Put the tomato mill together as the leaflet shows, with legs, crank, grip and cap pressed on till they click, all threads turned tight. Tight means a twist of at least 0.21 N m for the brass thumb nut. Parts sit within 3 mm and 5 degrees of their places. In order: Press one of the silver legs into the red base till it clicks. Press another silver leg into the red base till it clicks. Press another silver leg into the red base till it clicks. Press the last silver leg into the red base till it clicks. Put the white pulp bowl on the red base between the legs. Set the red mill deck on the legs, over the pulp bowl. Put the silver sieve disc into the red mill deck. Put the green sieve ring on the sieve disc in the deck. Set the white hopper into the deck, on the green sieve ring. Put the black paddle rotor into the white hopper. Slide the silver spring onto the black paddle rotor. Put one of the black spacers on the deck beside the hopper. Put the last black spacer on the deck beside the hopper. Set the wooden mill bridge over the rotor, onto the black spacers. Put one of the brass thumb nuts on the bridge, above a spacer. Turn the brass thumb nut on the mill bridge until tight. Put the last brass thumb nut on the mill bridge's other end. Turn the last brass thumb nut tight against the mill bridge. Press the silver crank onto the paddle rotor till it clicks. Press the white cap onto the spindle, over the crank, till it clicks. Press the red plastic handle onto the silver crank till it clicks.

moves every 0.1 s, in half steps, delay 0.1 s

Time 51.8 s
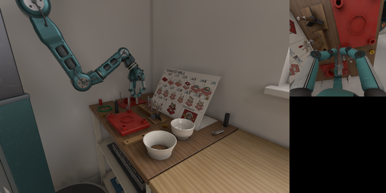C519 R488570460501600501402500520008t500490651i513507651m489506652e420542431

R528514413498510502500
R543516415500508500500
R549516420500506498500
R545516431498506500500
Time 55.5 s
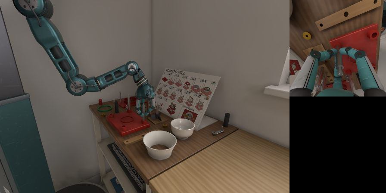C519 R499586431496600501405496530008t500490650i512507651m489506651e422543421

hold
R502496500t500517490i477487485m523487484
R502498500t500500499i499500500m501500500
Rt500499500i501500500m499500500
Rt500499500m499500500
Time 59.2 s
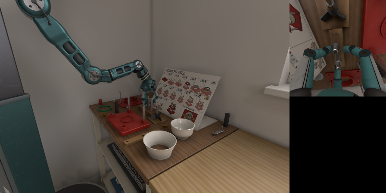C519 R506589473500600500401500513029t500478652i520512652m481511653e433535439

Rt500504500i497498500m505497500
Rt500505500i496498500m505497500
Rt500506500i496497500m505497500
Rt500505500i496498500m505497500
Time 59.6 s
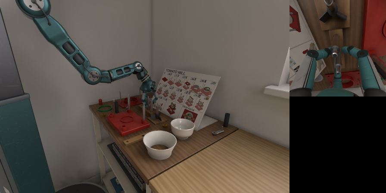C519 R506590472500600500401500513018t500483653i517510652m486508653e433535439

Rt500505500i496498500m505497500
Rt500506500i496498500m501500500
Rt500501500i499500500m502499499
Rt500514492i483490489m520489487
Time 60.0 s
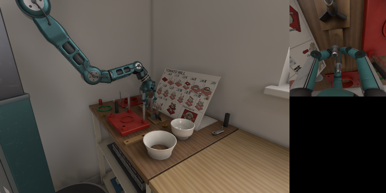C519 R506590472500600500401500513013t500487654i514508653m487507654e433535439

R500500500t500524484i470483477m532481474
R500488502t500526482i469482475m533481472
R500470502t500525484m532481473
R500448500t500524484
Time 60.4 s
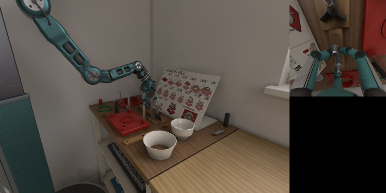C519 R506587473500600500401500513009t500489652i513507652m489506652e433535439

R498432498
R495430493t500527482i466481472m535480469
R488438486t500530479i463479467m538478464
R475454467t500533475i461478462m541477458
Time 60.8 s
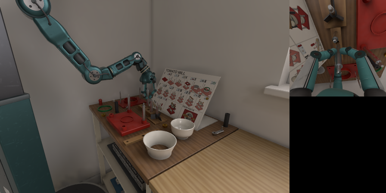C519 R505575472500600500401500513009t500489652i513507651m490506652e433534440

R463470451i461478462
R448488431i461478462
R437498422i461478462
R427506425
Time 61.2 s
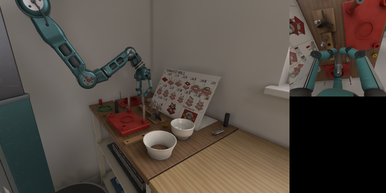C519 R494569458500600500401500513008t500489651i513507651m490506652e424541431

R421510438
R415512457
R408514474
R400514492
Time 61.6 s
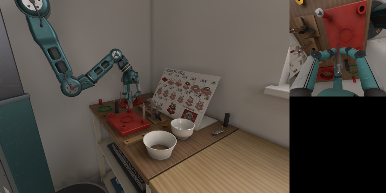C519 R476572448500600500401500513008t500489651i513507651m490506652e408546422

R396516504
R399516512
R411516512
R441518508
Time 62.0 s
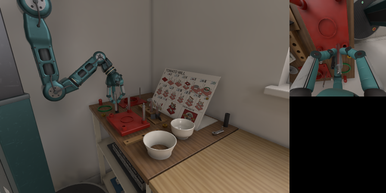C519 R455575450501600500401501513008t500489651i513507651m490506652e393548413

R470518504
R490512501
hold
Rt500532476i460479462m541477458
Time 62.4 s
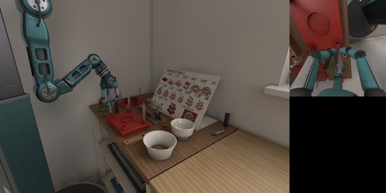C519 R451578450500600500401500513008t500489651i513507651m490506652e390547410

R500500500i460479462m541477458
Ri460479462m541477458
Ri460479462m541477458
Ri460479462m541477458
Ri460479462m541477458
R500500502i460479462m541477458
R503506504500498502500i460479462m541477458
R503512504501500504500i460479462m541477458
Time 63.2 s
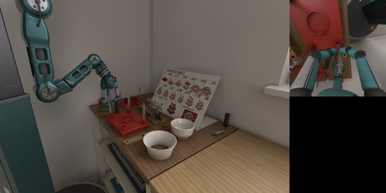C519 R451578450499600500401499513008t500489651i513507651m490506652e390547411

R502516502i460479462m541477458
R502518502t500528480i464482469m537480466
R500518500t500523485i469485476m533483473
R498514500i469485477m533483474
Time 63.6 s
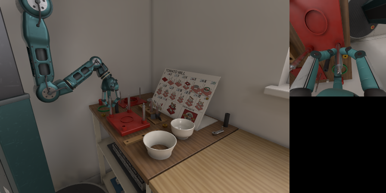C519 R451581451498600500401498513009t500489651i513507651m490506652e390547411

R498516500t500526482i466483472m536481469
Rt500529479i462481467m539479464
Rt500533475i461477462m541477458
R500514500
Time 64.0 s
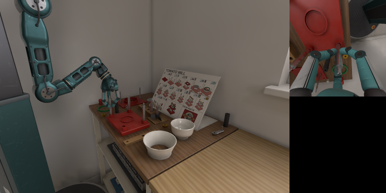C519 R451581451499600501401499513008t500489651i513507651m490506652e390547410

Rt500532476i461478463m541477459
R498506500
R498498500
R500490500
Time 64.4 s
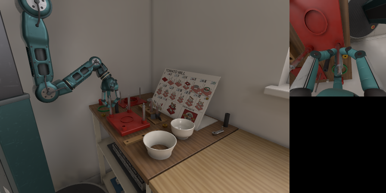C519 R451581451498600500401498513008t500489651i512507651m490506652e390548410

R502484500t500530478i463479466m539478462
R500486500t500526483i468482474m534480471
Rt500523485i470483477m532482474
hold
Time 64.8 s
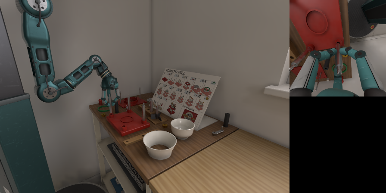C519 R451579451498600500401498513009t500489651i513507651m489506652e391548411

Rt500524485
hold
hold
hold
R500508498
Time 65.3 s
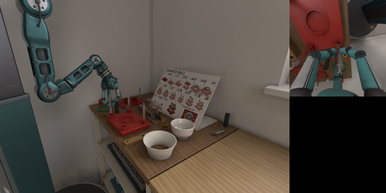C519 R451579451498600500401498513009t500489651i513507651m490506652e391548411

R502516498502500502500
R502520500
R500518500
hold
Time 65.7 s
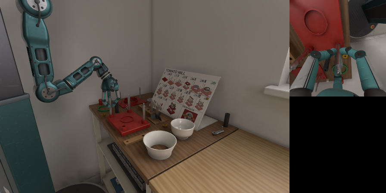C519 R451582451497600501401497513009t500489651i513507651m490506652e390547410

R500504500
hold
hold
R500508500
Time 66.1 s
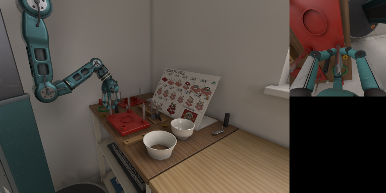C519 R451583451497600501401497513009t500489651i513507651m490506652e390547410

R500518500
R500524500
R498526500498500502500
R498530498t500526483i469482475m533480471
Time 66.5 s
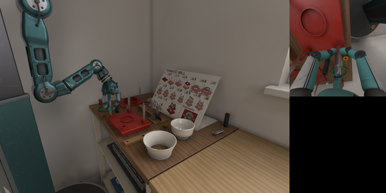C519 R451585451498600501401497513009t500489651i513507651m490506652e389547410

R500536500499500504500t500528480i465480470m537479466
R500536500t500531478i462478466m539477462
R500534500497500505500t500532477i461477464m540477460
R500524500496500503500
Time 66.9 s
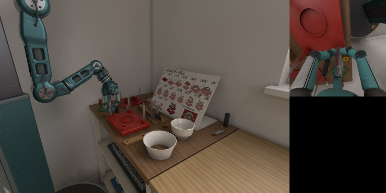C519 R451586451497600502401497513008t500490650i513507650m490506651e389547410

R500512500498500500500
R500502500
R502494500500500500500
R502494500
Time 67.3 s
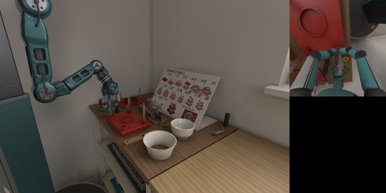C519 R451586451497600501401497513008t500489651i513507651m490506651e389547410

R502494500
hold
hold
R502496500t500518490i477487485m524486483
R502498500t500499500i499500500m501500500
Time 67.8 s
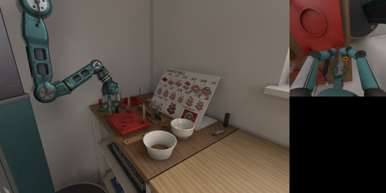C519 R451585451497600501401497513009t500489651i513507651m490506652e389547409

Ri501500500m499500500
Rt500499500m499500500
Rt500499499i501500499m499500499
R500498502t500498499i501501499m499501499
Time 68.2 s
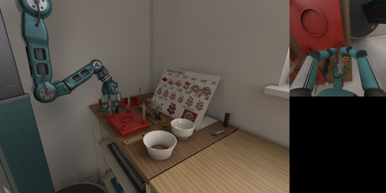C519 R451585450497600501401497513014t500487652i515509652m487507653e389547410

R500488500t500491500i508504500m491505499
R500474500t500488501i512507500m489507499
R500454500t500489502i509505501m491505501
R500436500t500494501i503502501
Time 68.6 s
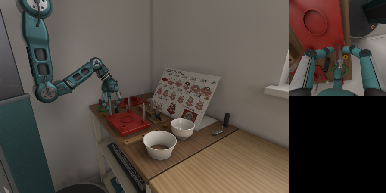C519 R451580451498600501401497513036t500475652i525514652m478513652e391547411

R500426500i499499501
R502428502
R515438504
R531454508500502500500
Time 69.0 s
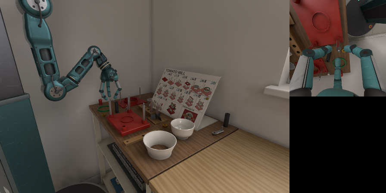C519 R452566451498600501401498513038t500473652i524514653m476514653e396548416

R560478514500506500500
R586500520498508500500
R600510524498508498500
R604512524500508498500i499500500
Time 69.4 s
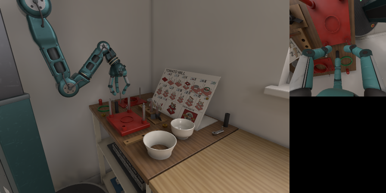C519 R469563455498600500402498518038t500473652i524514653m476514653e411545427

R606512524500510498500
R607512526500510498500m501500500
R607512526499508496500
R605514526499508496500
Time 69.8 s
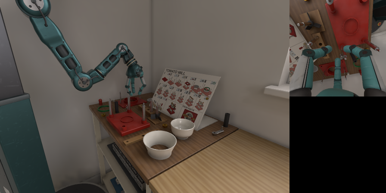C519 R491565460498600500403498524037t500473652i523513653m477514653e426539434

R598512523499508496500
R586512520501508496500
R557516514
R527518508
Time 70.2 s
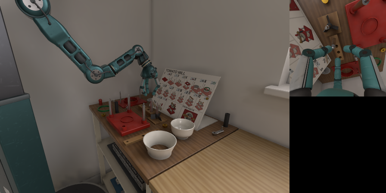C519 R508568463499600500404499529037t500473652i523513653m477513653e436533438

R508512503
hold
hold
hold
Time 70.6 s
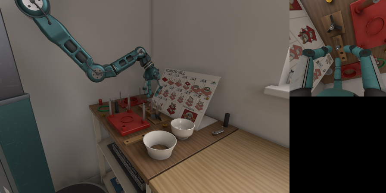C519 R510570464500600500404500529037t500473652i523513653m477513653e438532439

hold
R500512500500502500500
R500526502
R500544502
R500558500
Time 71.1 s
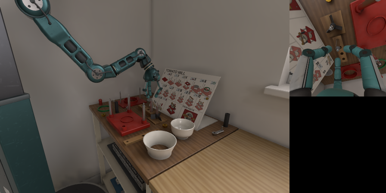C519 R510573464500600500405500530037t500473652i523513653m477513653e437533438

R500568500
R500564500t500503500i497498500m503498500
R500550500t500505500i495497500m505497500
R500532500t500505500m505497500
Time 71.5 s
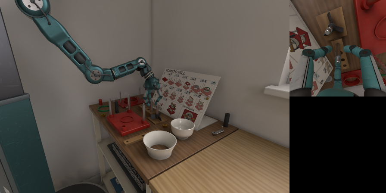C519 R510587464500600500405500530034t500475652i522513653m478513653e436534438

R500516500t500505500i495497500m505497500
Rt500505500i495497500m505497500
Rt500505500i495497500m505497500
Rt500505500i495497500m505497500
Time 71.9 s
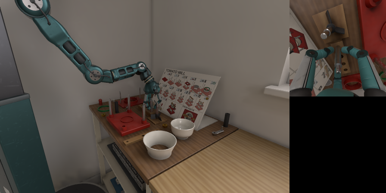C519 R510590464500600500405500530021t500481652i516509653m484509653e436534437

Rt500505500i495497499m506497499
Rt500505500i495497499m506497499
Rt500506497i491495495m509495495
Rt500519488i475485482m525485481
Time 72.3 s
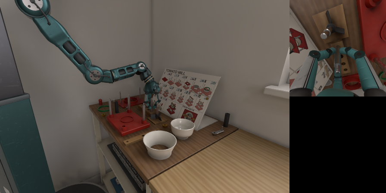C519 R510590464500600500405500530013t500485653i513507653m488507654e436534437

Rt500531478i462478465m538478464
R500498500t500534475i460477459m540477459
R500488500t500533476i460477460
R498472500m539478460
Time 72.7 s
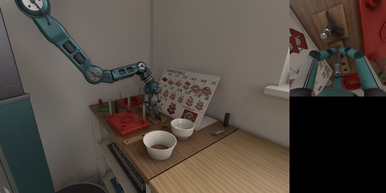C519 R510589464500600500405500530009t500487651i511507652m490506652e436534437

R494454497m539478461
R483446492500502500500
R455460480500504500500
R425480466498506500500
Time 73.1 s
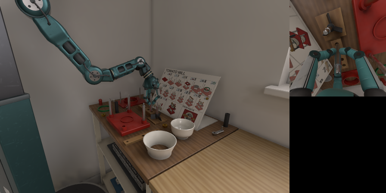C519 R508580463501600500405500531009t500487651i511507652m490506652e432536436

R407490456498506502500
R405490453500508502500
R413492443500508500500
R424494434500508500500
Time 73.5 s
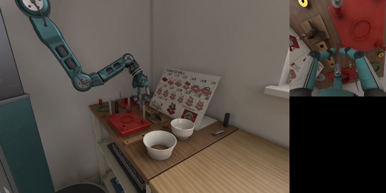C519 R491578455500600500406500535009t500487651i511507652m490506652e421542430

R441494421498508502500
R456494413498508502500
R470496403500508502500
R480498398500508502500
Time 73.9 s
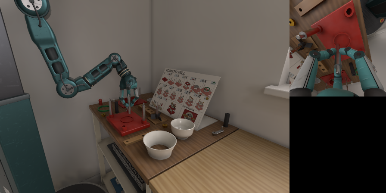C519 R477576437500600500409500541009t500487651i511507652m490506652e405547419

R486498399498508500500
R490498413498506500500
R492504441498504500500
R496512468
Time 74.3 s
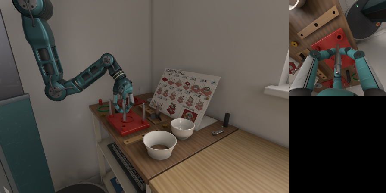C519 R474576417500600501411500546009t500487651i511507652m490506652e399548416

R499510490
hold
hold
R500500500
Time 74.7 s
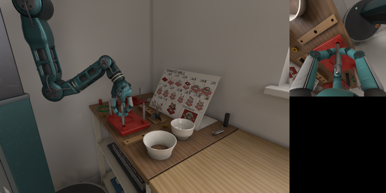C519 R473577415500600500411500546009t500487651i511507652m490506652e398548415

hold
hold
R500506502
R500514502498500502500
R498518502
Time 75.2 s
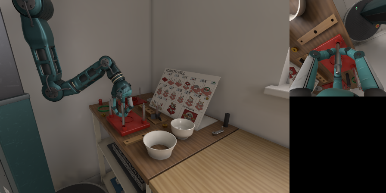C519 R473578415500600500411500546009t500487651i511507652m490506652e398548415

R500518500
R500518500
R500516500
hold
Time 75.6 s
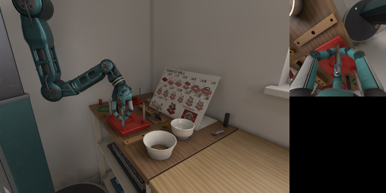C519 R473583415499600499411499546009t500487651i511507652m490506652e397548415

hold
hold
R500508500
R500518500
R498526500500500502500
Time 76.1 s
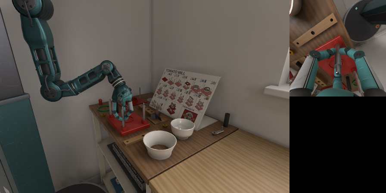C519 R473584415499600499411499546009t500487651i511507652m490506652e396548415

R498526500501500504500
R496532501
R496538501
R496538501
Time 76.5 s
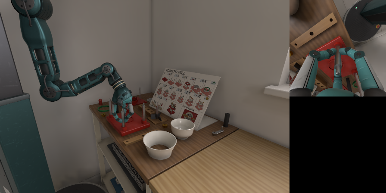C519 R473586415499600499411499546008t500488651i511507651m490506651e397547415

R496536501
R498526500
R498514500501500504500
R498504502500500502500
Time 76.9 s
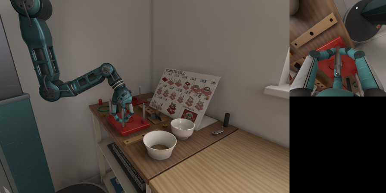C519 R473586415499600499411499546008t500487651i511507651m490506651e396548415

R500496502
R500496500500500500500
R500496500
hold
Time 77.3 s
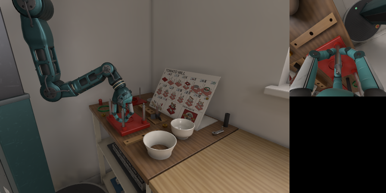C519 R473586415498600499411499546008t500487651i511507651m490506651e396548415

hold
R500498502t500518490i477486484m523487484
Rt500499500i499500500m501500500
R500500500i501500500m499500500
Rt500499500m499501500
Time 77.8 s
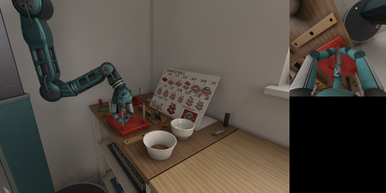C519 R473585415499600499411499546012t500485652i513507652m489506652e396548415

Rt500499499i501500499m499501499
R500498500t500498499i501501499m499501499
R500488500t500490500i508505500m491505500
R500472500t500488501i511506500m489506500
R500450500t500492502i508505501m491505501
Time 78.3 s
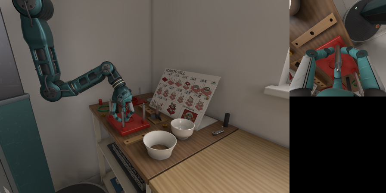C519 R473584415499600499411499546024t500479651i518510652m484509652e396548415

R500432502t500497501
R500424500
R502428500t500498500i501501500m498501500
R510444499m498501500
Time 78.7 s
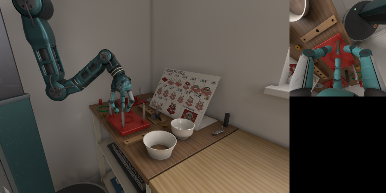C519 R473567415499600499411500546038t500473653i524514653m477513652e404547416

R518462499t500498500i502501500m498501500
R526482498500498500500t500497500i503502500m497502500
R532498498i502501500
R536506497500498500500t500496500i504502500m496502500
